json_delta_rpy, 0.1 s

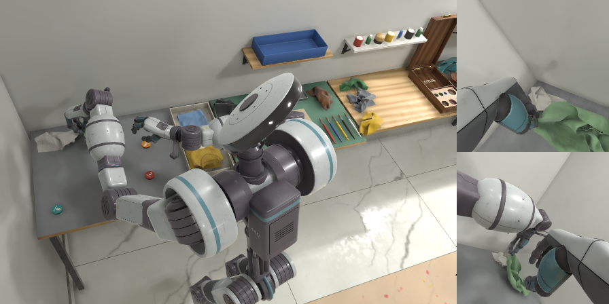R 657 66 208, 57 32 -76, 67 37 65, 30, tips 21 33 153, 30 83 154, 6 83 154. L 873 251 140, 0 2 -100, -66 -75 -1, 0, tips 21 -49 154, 30 -64 155, 4 -58 153. Base. Camera -381 511 1531, 45 -42 -78, -58 -81 10

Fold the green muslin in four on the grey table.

{"left": {"position": {"x": -0.1, "y": -2.1, "z": 10.8}, "rotation": {"roll": 0.3, "pitch": -0.5, "yaw": -1.4}}}
